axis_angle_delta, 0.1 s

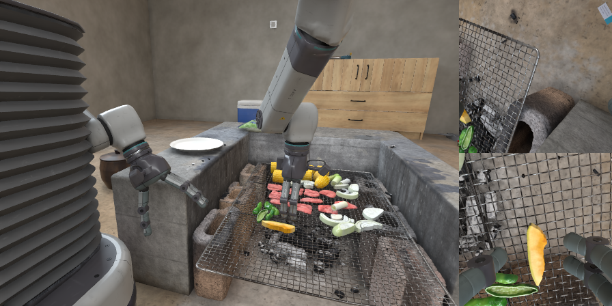R 457 -514 269, 0 0 -100, -99 10 0, 50, tips 0 -34 146, 12 33 147, -12 33 147. L 287 -263 294, -2 -52 -85, -27 82 -50, 126, tips 0 76 146, 12 -74 147, -12 -74 147. Camera -191 -542 593, 92 29 -27, 30 -95 1

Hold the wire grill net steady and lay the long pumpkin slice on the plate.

right position: 0.0 0.0 0.0; gripper: 5.1; thumb: 0.0 0.0 0.0; index: 0.0 0.1 0.0; middle: 0.0 0.1 0.0
left position: 0.0 0.1 -2.2; rotation: 0.15 -0.56 -0.82 7.3; thumb: 0.0 0.0 0.0; index: 0.0 0.1 0.0; middle: 0.0 0.1 0.0
